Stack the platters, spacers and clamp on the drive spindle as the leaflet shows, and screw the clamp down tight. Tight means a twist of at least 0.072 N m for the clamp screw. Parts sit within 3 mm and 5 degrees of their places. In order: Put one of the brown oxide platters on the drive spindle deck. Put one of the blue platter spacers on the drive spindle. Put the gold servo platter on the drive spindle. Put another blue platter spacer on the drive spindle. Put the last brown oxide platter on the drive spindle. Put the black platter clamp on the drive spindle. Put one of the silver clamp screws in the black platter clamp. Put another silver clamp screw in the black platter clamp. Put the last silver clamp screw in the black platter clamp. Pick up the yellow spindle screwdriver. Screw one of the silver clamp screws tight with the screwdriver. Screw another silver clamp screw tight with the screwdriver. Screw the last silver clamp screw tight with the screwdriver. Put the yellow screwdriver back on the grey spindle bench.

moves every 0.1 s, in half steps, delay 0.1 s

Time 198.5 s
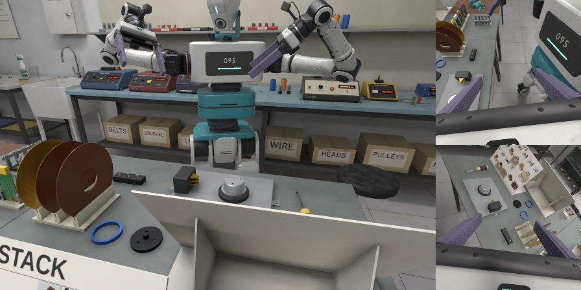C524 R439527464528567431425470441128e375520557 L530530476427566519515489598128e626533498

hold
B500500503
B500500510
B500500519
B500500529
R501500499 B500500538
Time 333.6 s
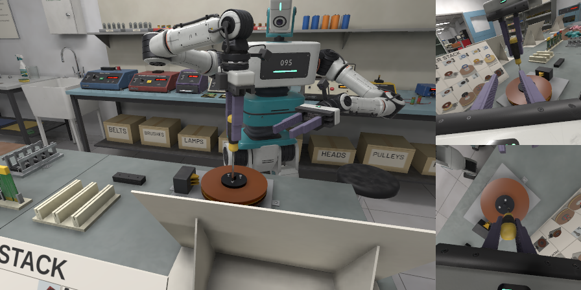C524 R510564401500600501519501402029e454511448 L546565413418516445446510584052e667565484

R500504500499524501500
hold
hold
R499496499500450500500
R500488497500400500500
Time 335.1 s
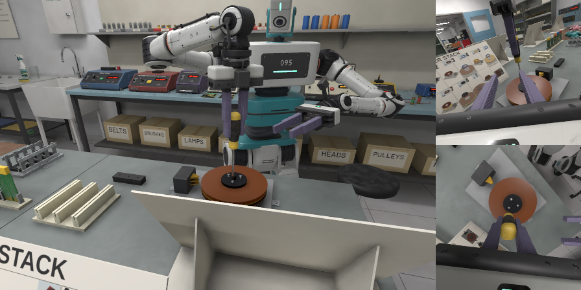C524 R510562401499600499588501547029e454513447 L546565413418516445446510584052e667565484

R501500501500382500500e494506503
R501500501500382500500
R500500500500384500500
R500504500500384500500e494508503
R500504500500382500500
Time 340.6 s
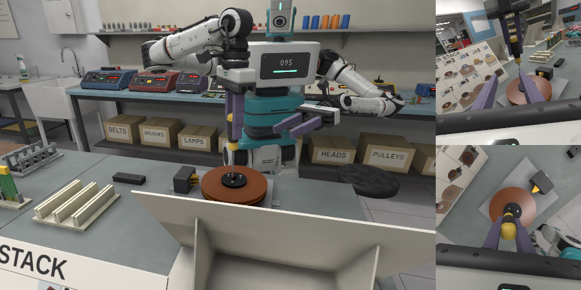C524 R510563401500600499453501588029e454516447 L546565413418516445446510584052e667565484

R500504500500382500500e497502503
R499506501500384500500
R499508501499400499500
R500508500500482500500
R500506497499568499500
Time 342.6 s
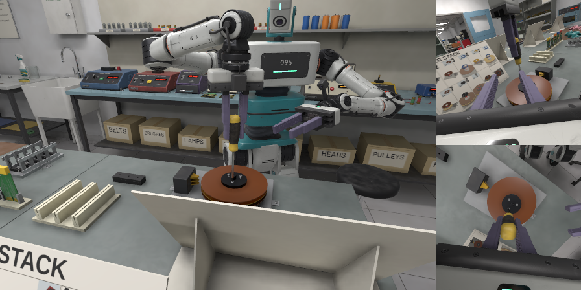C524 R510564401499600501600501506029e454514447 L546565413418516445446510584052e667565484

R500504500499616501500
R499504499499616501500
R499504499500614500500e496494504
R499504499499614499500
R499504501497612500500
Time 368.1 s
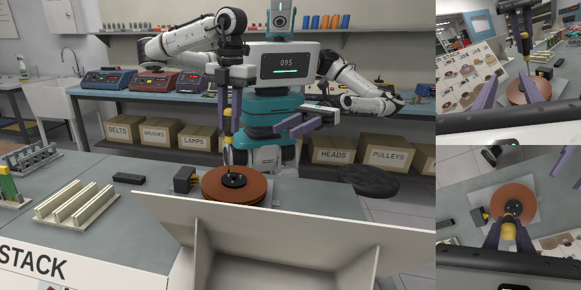C524 R508562410499600501584501446029e449514451 L546565413418516445446510584052e667565484

R503500500500382503500e503500497
R503500500500384500500
R503498500500384500500
R501500501500384500500
R501500501500382500500
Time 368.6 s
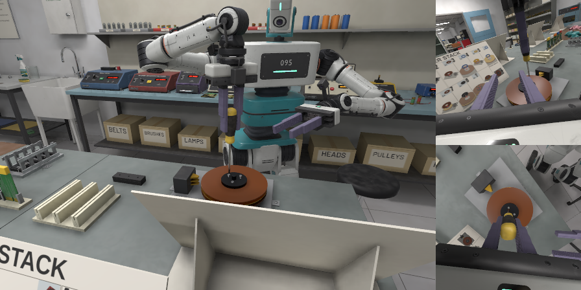C524 R508562410499600500585501553029e450516450 L546565413418516445446510584052e667565484

R500500503500382500500e499500501
R500500503499384501500
R500502503499384501500
R500504503500384500500
R499504501500384500500
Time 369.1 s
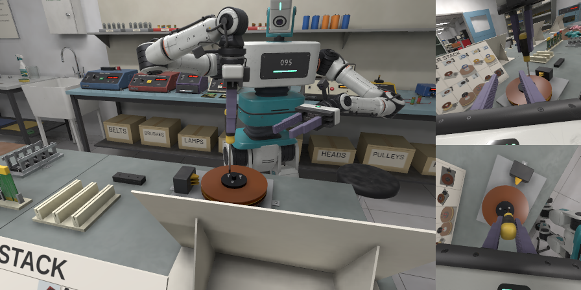C524 R509562410499600498489502599029e449518450 L546565413418516445446510584052e667565484

R499502501500382500500e497502503
R499502501500382500500
R499502501500384500500
R499504501500384500500
R497508500500400500500e500502500
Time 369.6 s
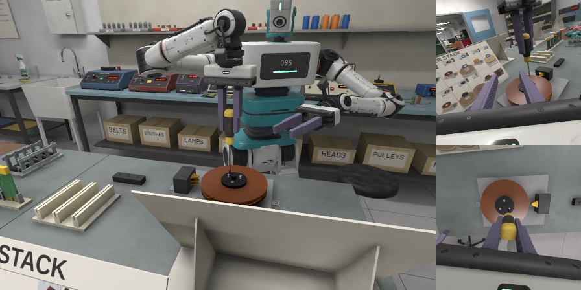C524 R508563411501600499406501533029e449520451 L546565413418516445446510584052e667565484

R500508500500482500500
R501508499500570500500
R501508499500610500500
R501508499500620500500
R501508499500620500500e499494501
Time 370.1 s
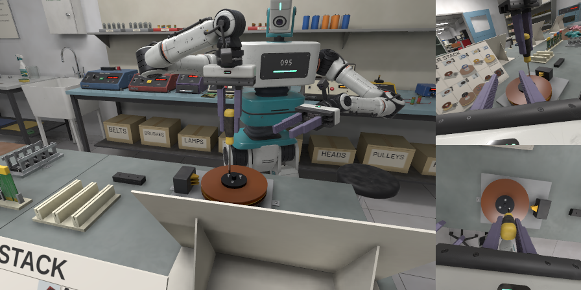C524 R508563411501600499408501538029e448520451 L546565413418516445446510584052e667565484

R503508497501618499500e503488500
R503508497501620499500
R503508497501620499500
R501508499500618497500
R500508497500620497500e497496503
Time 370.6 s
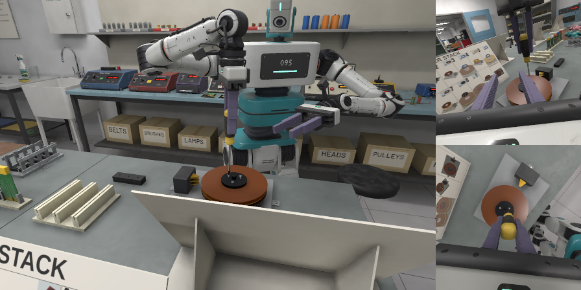C524 R509563410499600498495502600029e449518450 L546565413418516445446510584052e667565484

R500508497500620497500e497494503
R502508496500620497500e497496503
R500508497500620497500e500494503
R500508497500620497500
R500508497499618499500
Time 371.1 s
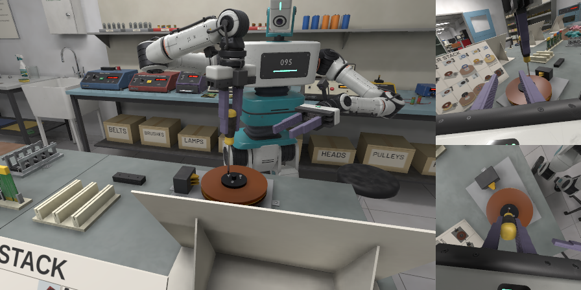C524 R508563410498600500588502547029e450516450 L546565413418516445446510584052e667565484

R500508497499618499500
R499508499497620497500
R499508499497620497500e490496510
R499508499499620499500e490494510
R497504500500620500500e497492506
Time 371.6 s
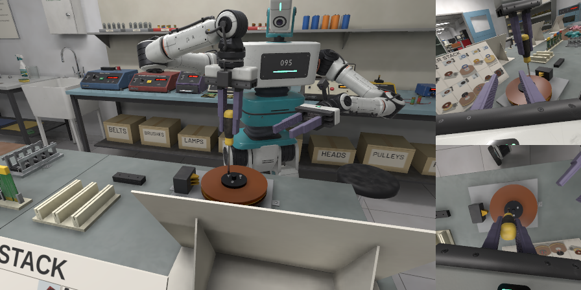C524 R508563410499600501581501441029e449516451 L546565413418516445446510584052e667565484

R499504501499618501500
R499504501499610501500
R499506501500568500500
R499504499500524500500
hold
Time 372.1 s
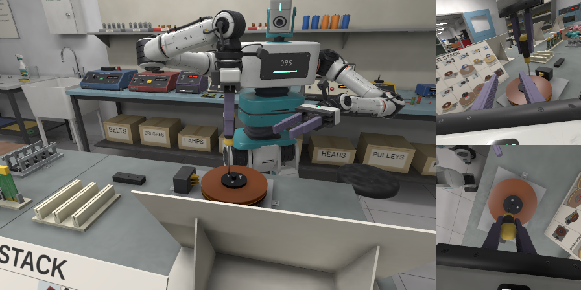C524 R508564410501600501498501400029e448515452 L546565413418516445446510584052e667565484

hold
R500494500499450501500
R500488497499400501500e504496496
R500490497500386500500e506496494
R501496499501384501500e507500493
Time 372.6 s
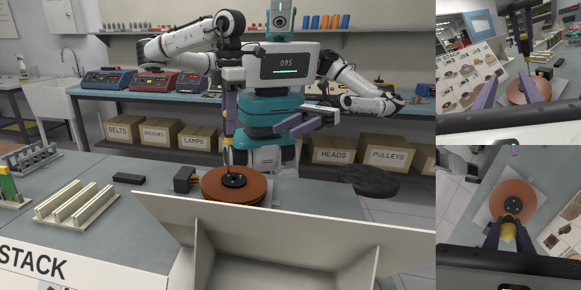C524 R507562410500600501533501406029e449514452 L546565413418516445446510584052e667565484

R501500499500384500500
R503498497500384500500
R503498500500382500500
R503500500500382500500e501500499
R503500500499384501500
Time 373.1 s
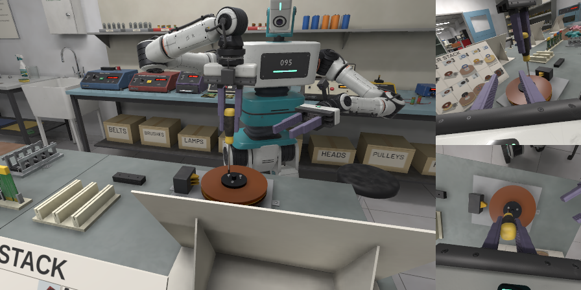C524 R508562409499600501599501489029e450516450 L546565413418516445446510584052e667565484

R501498501499384501500
R501500501500382500500
R501500501500384500500e500502500
R501500501500384500500
R500500503499382501500
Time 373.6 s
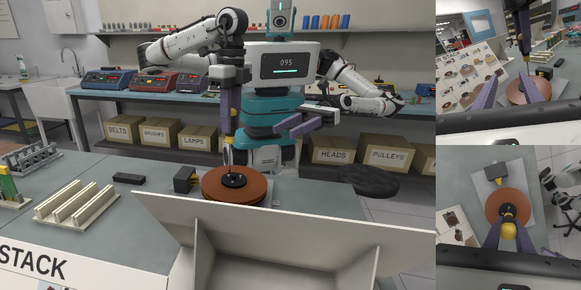C524 R509562410499600499553501585029e450517450 L546565413418516445446510584052e667565484

R500502503499384501500
R500504503500384500500e500502500
R500504503501382501500
R499502501500382500500
R499502501500384500500
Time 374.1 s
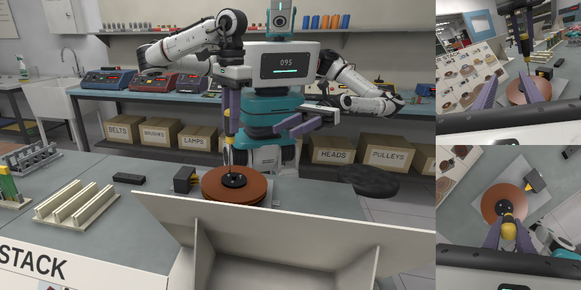C524 R509563410500600499446501584029e449519450 L546565413418516445446510584052e667565484

R497502503500384500500e499502501
R499506501500384500500
R500506500500400500500
R500506500500482500500
R503506500500570497500
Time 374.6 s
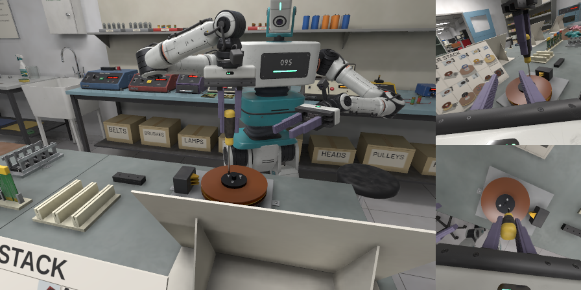C524 R508563411500600499400500494029e449521450 L546565413418516445446510584052e667565484

R503504500500610497500e496496504
R504504499500618497500
R506504497500618497500
R504504496500618497500e503490500
R504504496500620497500
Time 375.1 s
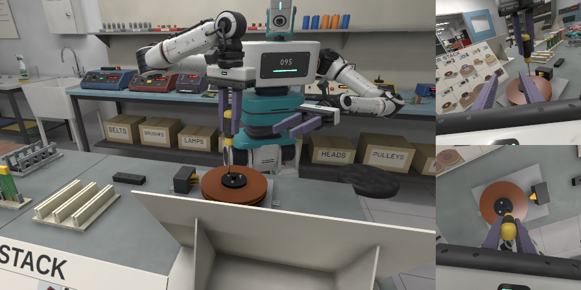C524 R508564411500600499434501575029e449520450 L546565413418516445446510584052e667565484

R503504497499620499500
R502504496499618499500
R502504496497618497500
R500504494497620497500e500490503
R500504494499620499500
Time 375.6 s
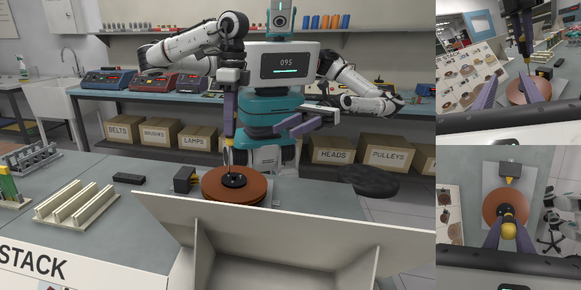C524 R509564410498600500539501592029e450519450 L546565413418516445446510584052e667565484

R499504496499618499500
R499504496497618500500
R497504497497620500500e493496507
R497504497497620500500
R497504497497618500500
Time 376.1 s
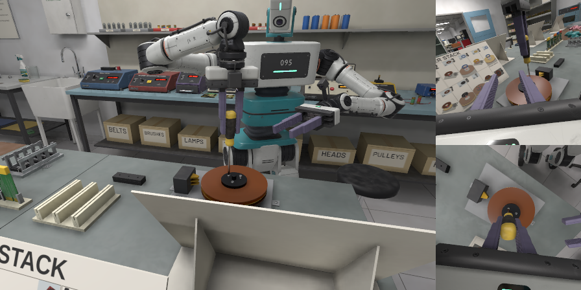C524 R508564410499600501600501504029e450517450 L546565413418516445446510584052e667565484

R497504497499618499500e497492506
R497504500499620499500
R497504500497620500500
R499504501500620500500
R499504501500612500500
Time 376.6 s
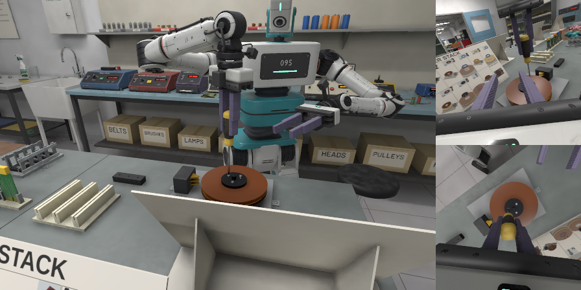C524 R508564410500600501547501412029e449516451 L546565413418516445446510584052e667565484

R500504500500568500500e497490506
R500504500500524500500
hold
hold
R499494499500452500500
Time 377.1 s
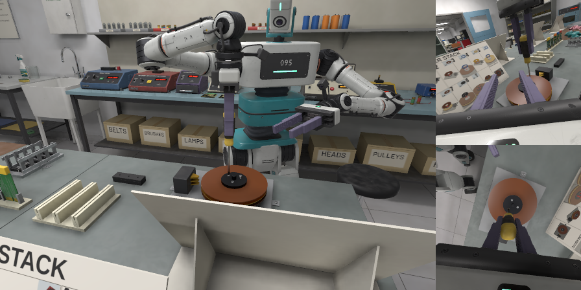C524 R508564410500600501496501400029e448514452 L546565413418516445446510584052e667565484

R500488497500402500500
R500490497500384500500
R501496499500382500500
R501498499499384501500e504500496
R501500499499384501500
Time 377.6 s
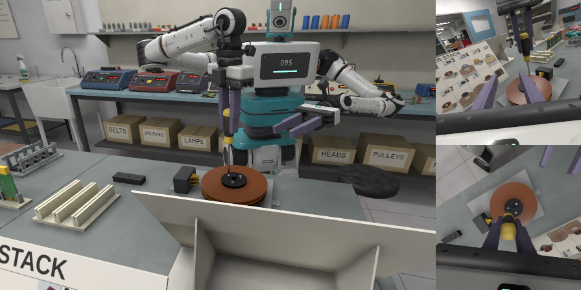C524 R508562410500600501571501429029e449516451 L546565413418516445446510584052e667565484

R503498500500384500500
R503500500501384501500
R501500499500382503500e504500496
R503500500500382500500
R503498503500384500500
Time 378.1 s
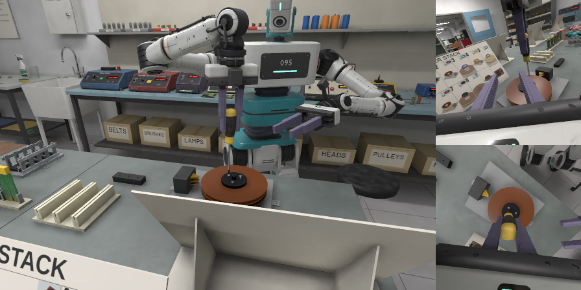C524 R508562409498600500594502533029e450517450 L546565413418516445446510584052e667565484

R501500501500384500500
R501500501500382500500e499500501
R500500503500382500500
R500500503499384501500
R499504501499384501500
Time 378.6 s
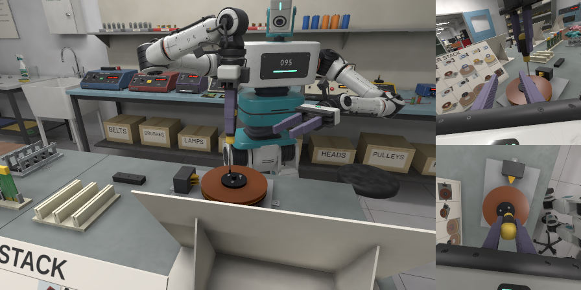C524 R509562410500600499511501599029e450518450 L546565413418516445446510584052e667565484

R499504501500384500500
R499504501500384500500e497502503
R499502501500382500500
R499502501500382500500
R499506501500384500500
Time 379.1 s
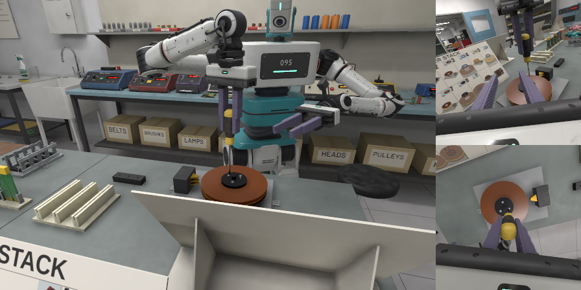C524 R508563410501600499415501553029e449520450 L546565413418516445446510584052e667565484

R499508501500400500500
R500508500500482500500e497500503
R501510499500572500500e496496504
R501510499501610499500e497498503
R501510499501618499500e499498501
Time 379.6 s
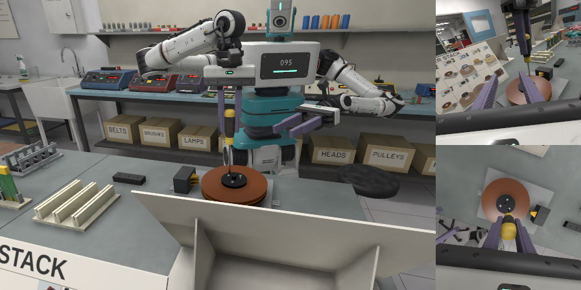C524 R508563411501600499402501518029e449521450 L546565413418516445446510584052e667565484

R503510497501620499500e499498501
R503510497501620499500e503492500
R503510497501618499500
R503510497501618499500
R503510497500620497500
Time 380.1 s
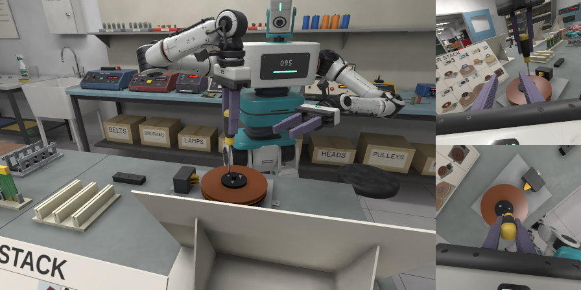C524 R508563410499600498473501596029e449519450 L546565413418516445446510584052e667566484

R501510499500620497500
R500510497500620497500e497494503
R500510497500620497500
R500510497500620497500
R500510497500620497500
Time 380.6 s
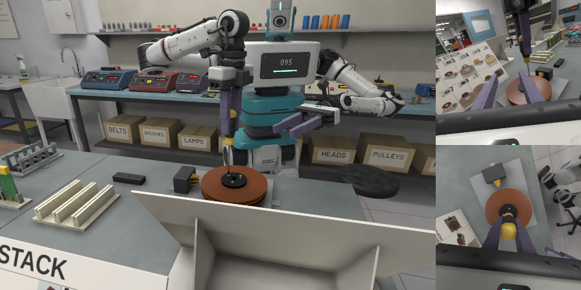C524 R508563410498600499575502566029e450517450 L546565413418516445446510584052e667565484

R500510497497618497500e493498507
R500510497497618497500e496492507
R500510497497620497500
R500510497499620499500
R499510499497620497500
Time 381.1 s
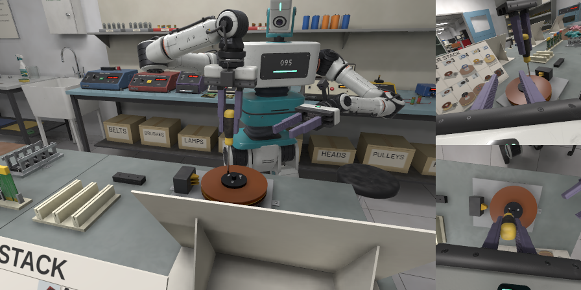C524 R508563410498600501592502461029e450516450 L546565413418516445446510584052e667565484

R499510499497620497500e490496510
R499510499499620499500
R499510499499612499500
R499510499497570500500
R500510497497526500500
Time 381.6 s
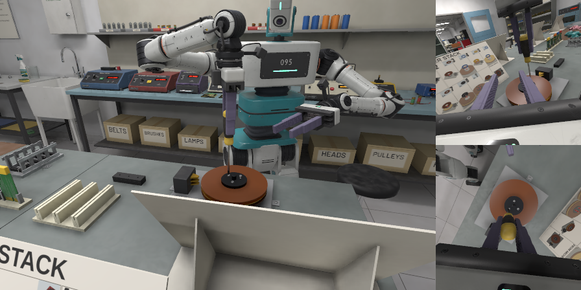C524 R508563410500600502507502400029e448515452 L546565413418516445446510584052e667565484

hold
hold
R500500497499452501500
R500494494497402500500e501500499
R502492496500384500500
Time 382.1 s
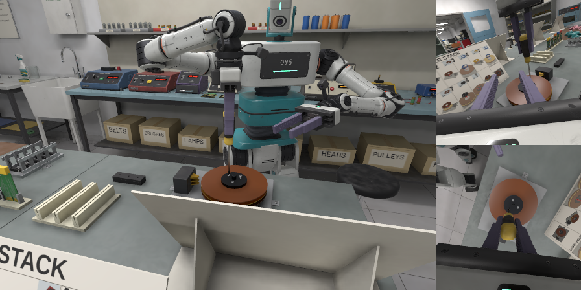C524 R508563410500600501511501401029e449516451 L546565413418516445446510584052e667565484

R501494499500384500500
R501500499500384500500e504502496
R501500499500384500500
R503498500499382501500
R503500500499382501500
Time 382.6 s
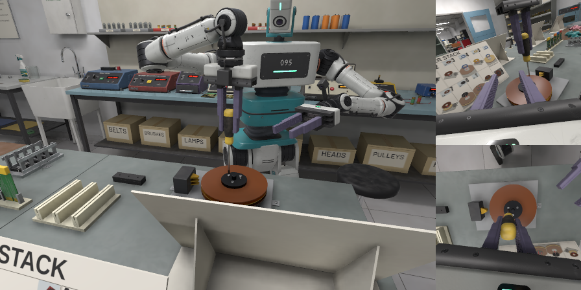C524 R508562409500600501594501466029e449516450 L546565413418516445446510584052e667565484

R503500500501384501500e501500499
R501500501501384501500
R501500501500382500500
R501500501500382500500
R501500501499384501500e500500500
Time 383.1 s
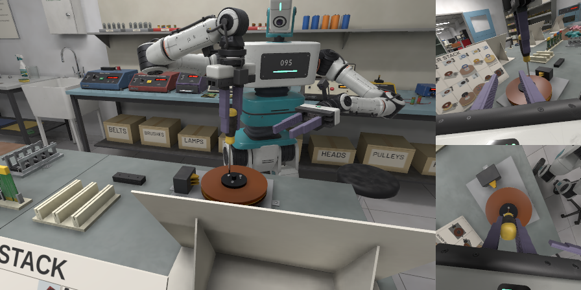C524 R509562410499600500571501571029e450518450 L546565413418516445446510584052e667565484

R501500501499384501500
R500502503500384500500
R498504504500384500500
R499504501500382500500e497504503
R499502501500382500500
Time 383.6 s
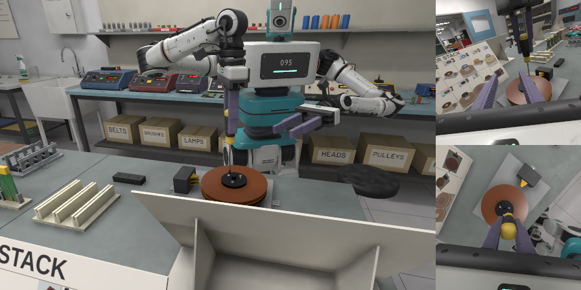C524 R509563410500600498467501594029e449520450 L546565413418516445446510584052e667565484

R499502501500384500500
R499502501500384500500
R499504501500382500500e500502500
R499508501500398500500
R500510500500482500500
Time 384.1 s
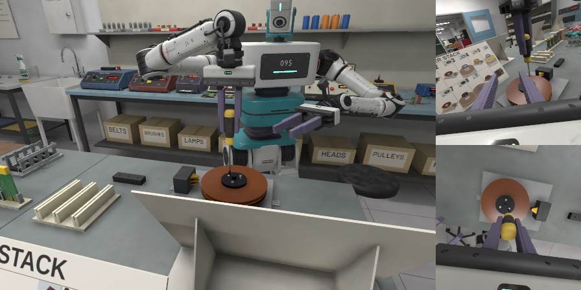C524 R508563411501600499401501510029e449521450 L546565413418516445446510584052e667565484

R501510499500570500500
R501510499500608500500
R501510499501614499500e497496503
R501510499501616499500e497494503
R503510497501616499500e500496500
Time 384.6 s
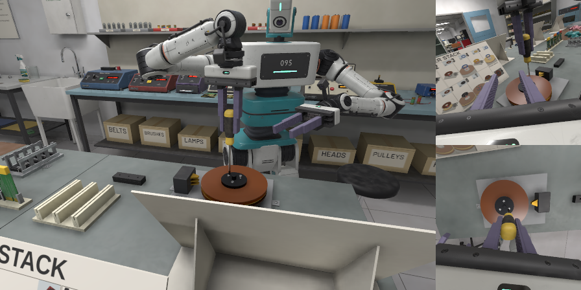C524 R508563411501600498417502556029e449521450 L546565413418516445446510584052e667565484

R503510497501616499500e500498500
R503510497501616499500e500498500
R503510497501616499500e500498500
R500510497500616497500e497500503
R500510497500616497500e497500503
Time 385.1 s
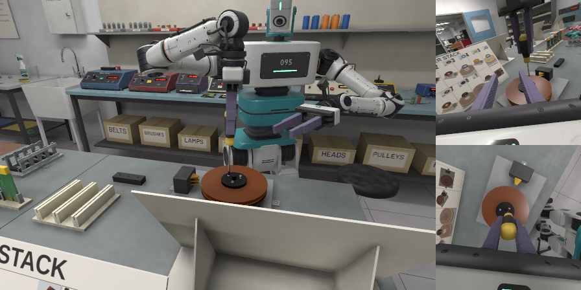C524 R509563410498600498512502599029e450519450 L546565413418516445446510584052e667565484

R500510497500616497500e497498503
R500510497500616497500e497498503
R500510497500616497500e496498504
R500510497499616499500e496498504
R500510497499616499500e494500506
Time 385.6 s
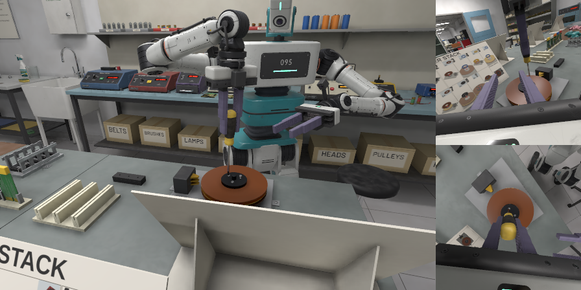C524 R508563410498600500594502535029e450517450 L546565413418516445446510584052e667565484

R500510497497616497500e493500507
R499510499497616497500e493500507
R499510499497618497500e493500507
R499510499499618499500e493500507
R500510497499616499500e493498507
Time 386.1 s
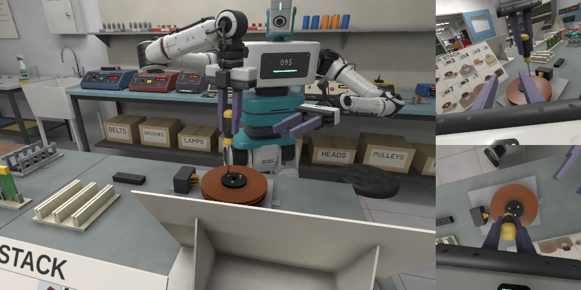C524 R508563410499600502574502433029e449516451 L546565413418516445446510584052e667565484

R499510499499614499500e491498508
R499510499497602500500
R500510500497588500500
R499510499497566500500
R499510499499546499500
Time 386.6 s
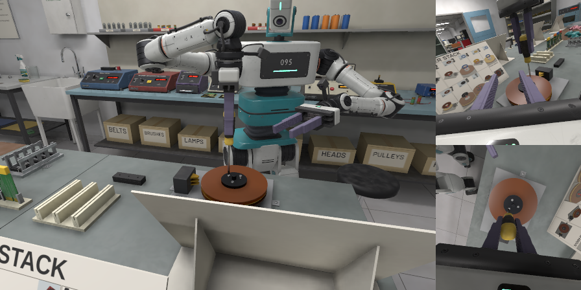C524 R508563410500600501486502401029e448515452 L546565413418516445446510584052e667565484

R500510497500526500500
hold
hold
hold
R499500499497462500500
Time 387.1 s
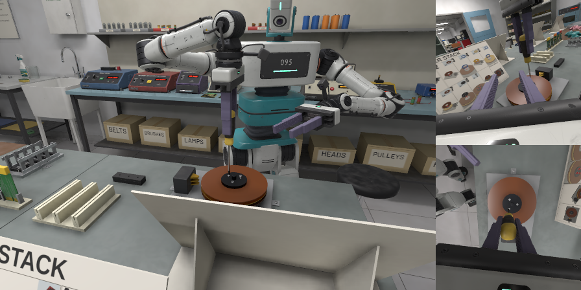C524 R508563410501600502465502406029e448515452 L546565413418516445446510584052e667565484

R499494496497420500500
R500494497500408500500e501500499
R501498499500408500500
R501502499500406500500
R500504497501406501500e503500497
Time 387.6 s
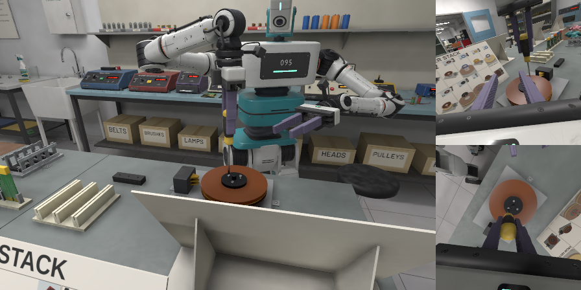C524 R508563410500600501530501405029e449516451 L546565413418516445446510584052e667565484

R500504497501406501500
R501502499500406500500
R501504499500406500500
R500508500499420501500
R500506500499484501500
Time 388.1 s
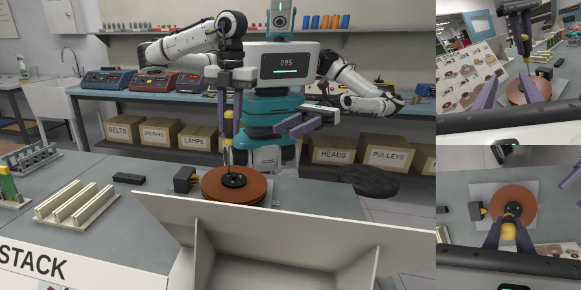C524 R508564410499600501594501465029e450517450 L546565413418516445446510584052e667565484

R499506499497552500500e494496506
R497504497497584500500
R497504497500590500500
R499506499500590500500
R499506501499590501500e496492507
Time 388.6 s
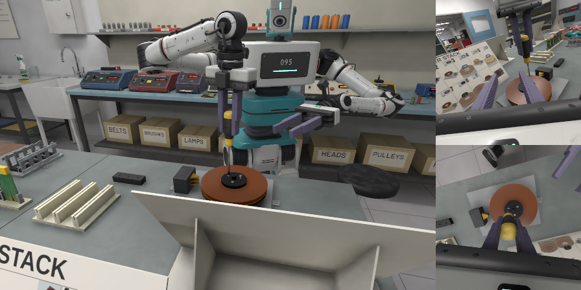C524 R508564410500600502575501433029e449517450 L546565413418516445446510584052e667565484

R499506501499590501500
R497506500500590500500
R499504501500588500500
R499504501500582500500
R499504501500564500500
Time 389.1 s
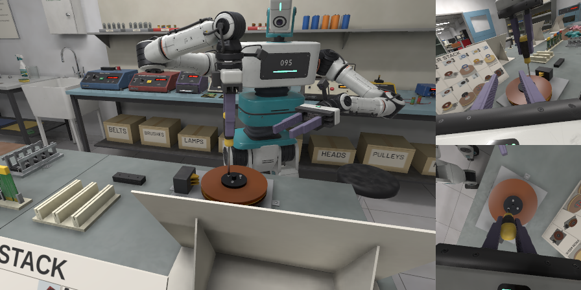C524 R508564410501600501500501400029e448516452 L546565413418516445446510584052e667565484

R499504501500544500500
R501504501500524500500
hold
R500504500
hold
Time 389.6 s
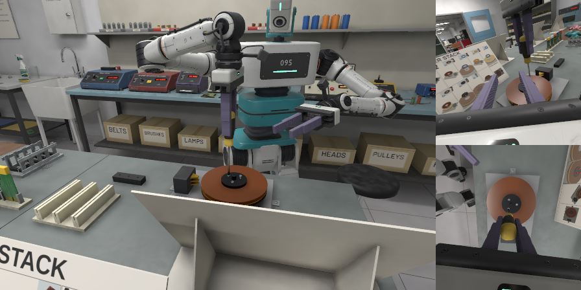C524 R508564410501600501465501406029e448516452 L546565413418516445446510584052e667565484

R500502500500494500500
R500496500500460500500
R499488499500424500500e501496499
R500490497500410500500e501496499
R501498499500408500500e504500496
